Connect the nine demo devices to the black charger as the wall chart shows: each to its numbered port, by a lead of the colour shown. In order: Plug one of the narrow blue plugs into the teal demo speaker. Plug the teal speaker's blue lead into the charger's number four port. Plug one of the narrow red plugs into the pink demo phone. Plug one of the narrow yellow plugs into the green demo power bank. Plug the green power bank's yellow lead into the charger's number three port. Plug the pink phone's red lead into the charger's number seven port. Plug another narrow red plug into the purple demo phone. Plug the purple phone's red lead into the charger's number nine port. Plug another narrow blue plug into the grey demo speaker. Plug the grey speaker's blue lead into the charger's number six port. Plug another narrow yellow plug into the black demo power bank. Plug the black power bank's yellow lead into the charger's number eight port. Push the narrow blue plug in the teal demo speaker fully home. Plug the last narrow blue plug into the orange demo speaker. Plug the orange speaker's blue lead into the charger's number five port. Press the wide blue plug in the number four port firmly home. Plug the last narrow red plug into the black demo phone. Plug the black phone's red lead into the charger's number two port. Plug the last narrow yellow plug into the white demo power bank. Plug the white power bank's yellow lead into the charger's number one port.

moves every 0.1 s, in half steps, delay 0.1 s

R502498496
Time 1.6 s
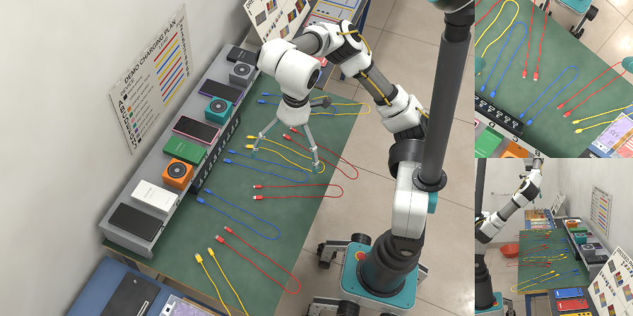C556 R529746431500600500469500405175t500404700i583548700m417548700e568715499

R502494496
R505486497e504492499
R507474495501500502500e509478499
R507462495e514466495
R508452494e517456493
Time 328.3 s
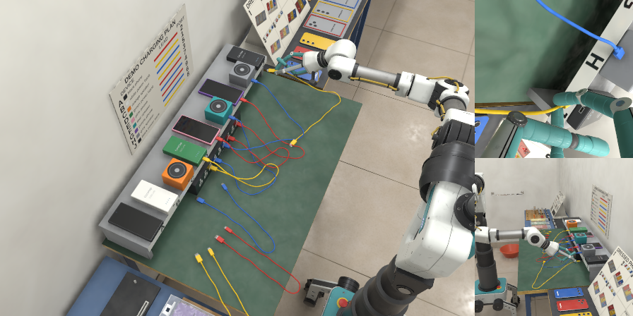C556 R531814570429562533444422527034t500553654i507502697m495508698e654764488

hold
hold
hold
R499496496501506502500
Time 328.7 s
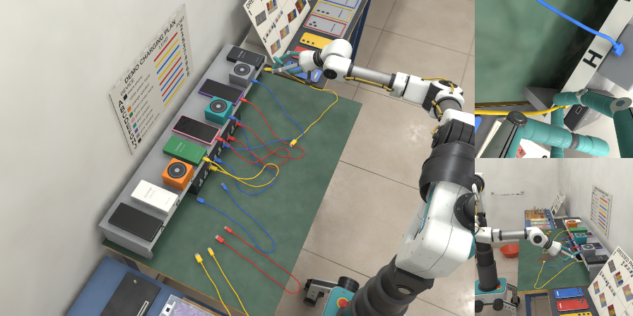C556 R530814571429562534444421527034t500553654i507502697m495508698e654764488

R499494496499510503500
R498494497498514504500
R497494499498514504500
R496494498498516504500
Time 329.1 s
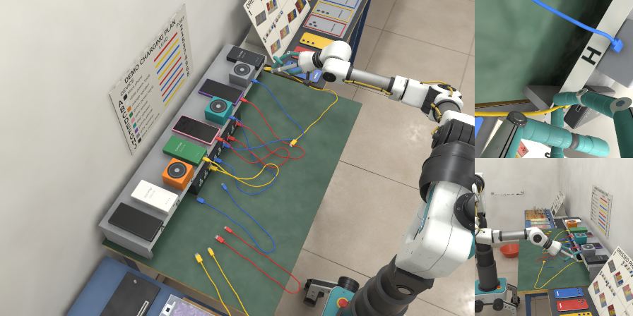C556 R530814571430561538448421531034t500553654i507502697m495508698e653768486

R498494497498516504500
R498492497499516506500
R499492498499514506500
R497494499499514503500
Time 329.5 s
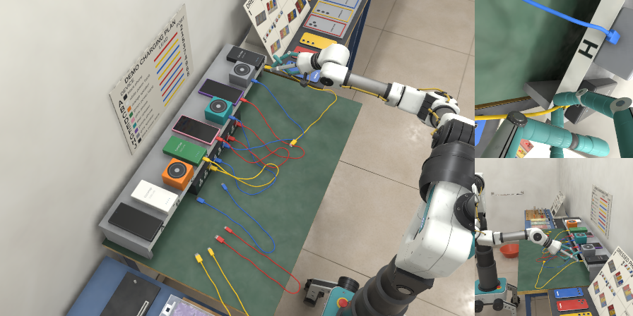C556 R529813572432560544453420537034t500553654i507502697m495508698e651773483

R497494499499516503500
R496494498498516504500
R498494497498514504500
R499494498
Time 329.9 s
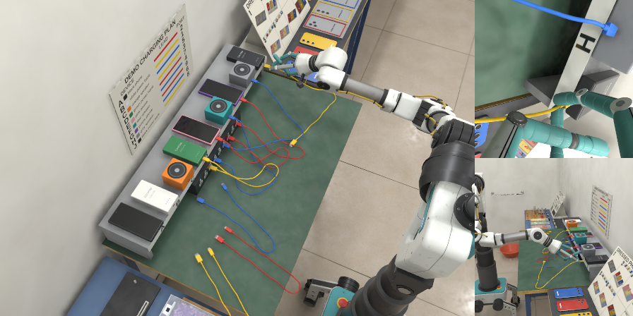C556 R529813572435559549458419542034t500553654i507502697m495508698e648778480

hold
hold
hold
R496496498
R492496498
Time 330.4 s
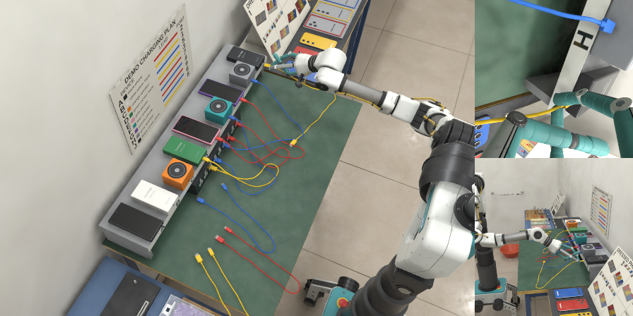C556 R529812573436559550459419542034t500553654i507502697m495508698e647778480

R490496500
R493496500
R493496500
R493494500
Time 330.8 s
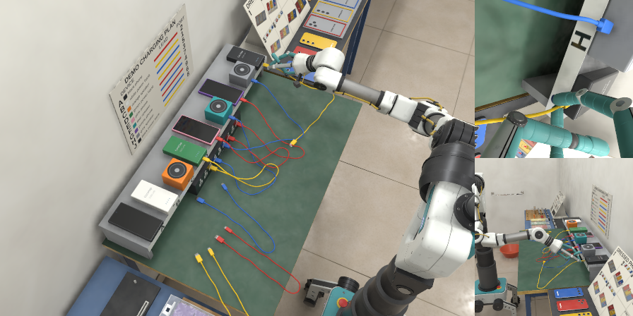C556 R527812573436559550459419542033t500553654i506501697m495507698e645778480

R493494500
hold
R496496498i496503500
Ri497503500m507500498
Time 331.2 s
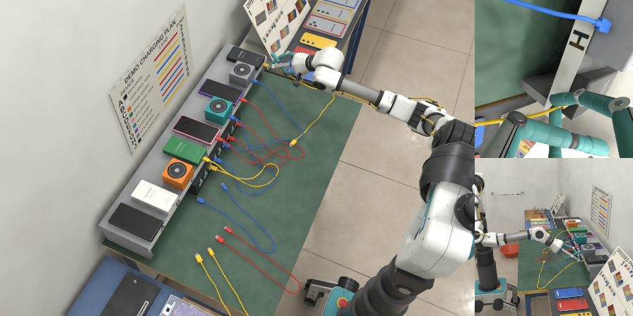C556 R527812573436559550459419542032t500553654i505499696m494505697e645778480

hold
Ri497504500
R494496499
Ri498503500
R492496498
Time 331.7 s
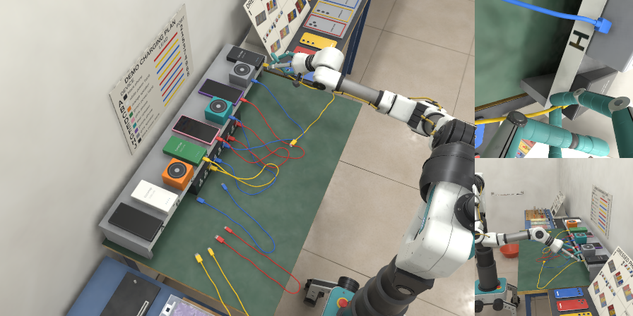C556 R527812573436559550459419542032t500553654i505499696m494505697e644778480

R490496500
R490496500
hold
Ri499504501
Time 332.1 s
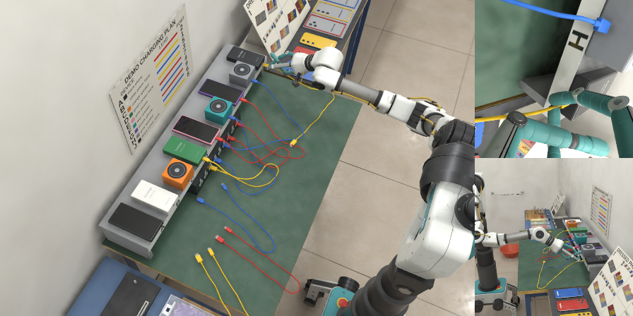C556 R526812573436559550459419543031t500553654i505497695m494503697e644779480

R492494498
Rm504502500
hold
hold
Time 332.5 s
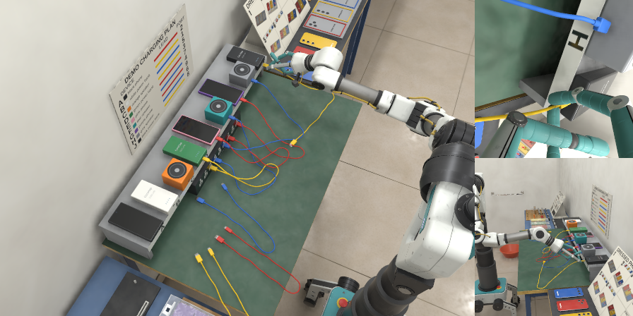C556 R526812574436559550459420543032t500553654i505496695m494502697e643779480

R502496496i500505501
R514496493
R525498490498500501500
R522498490495500503500
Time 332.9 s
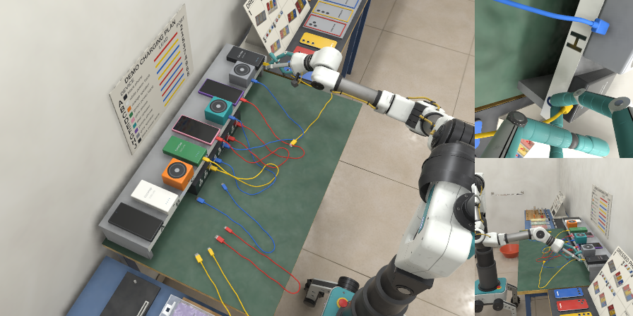C556 R526812573436559550459419542031t500553654i505500696m496506697e645778480

R515498494489500505500
R508498497485500506500
R506496498483498507500
R504494499482498510500
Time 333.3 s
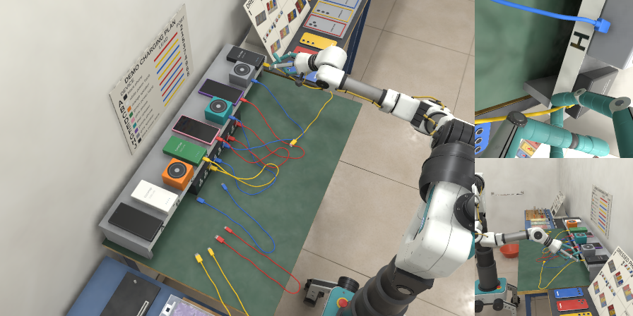C556 R529813572434560546461421548031t500553654i505500696m497506697e648776481

R503494498482498510500
R502496499481498508500
R502496499481498508500
R503496501481500508500
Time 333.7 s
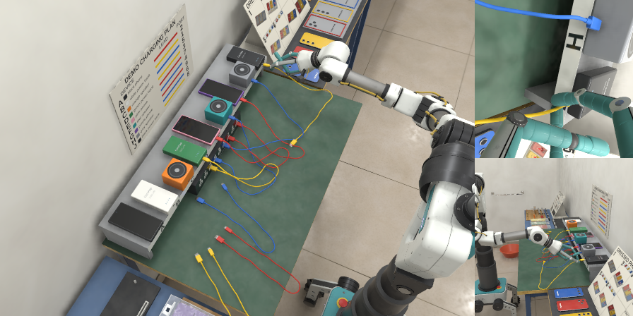C556 R529812572430561538465425556031t500553654i505500696m497506697e648773483

R503496498482500510500
R503494498482500510500
R502494499480498509500
R503494501481498508500
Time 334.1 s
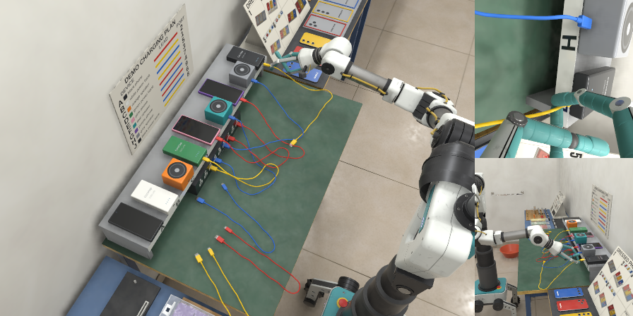C556 R529812572427560532469429564031t500553654i505500696m497506697e648772485

R502494499482498510500
R503498498482498510500
R502496496482500510500
R502496499486500507500
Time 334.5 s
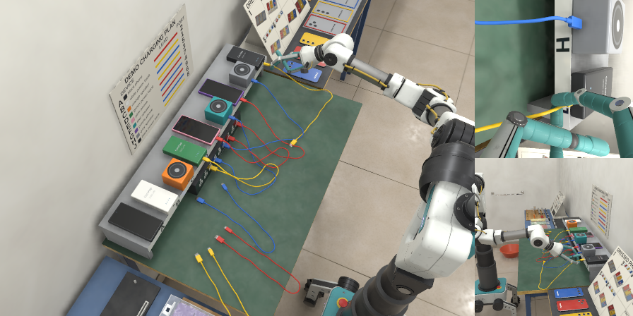C556 R529812572423559524472435571031t500553654i505500696m497506697e647770486

R501496497491500504500
hold
hold
hold
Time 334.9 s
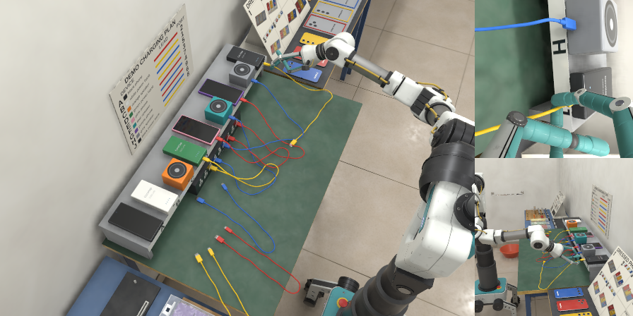C556 R529812572422559521474438574031t500553654i505500696m497506697e647770486

hold
R513496491
R523498487502498499500
R525506483508494497500
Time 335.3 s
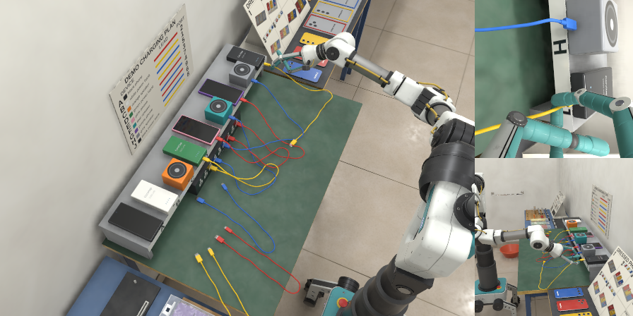C556 R530812571422559521474438574031t500553654i505500696m497506697e648770486

R520514484515492497500
R514520485519490496500
R513524487521488495500
R513524487522488493500
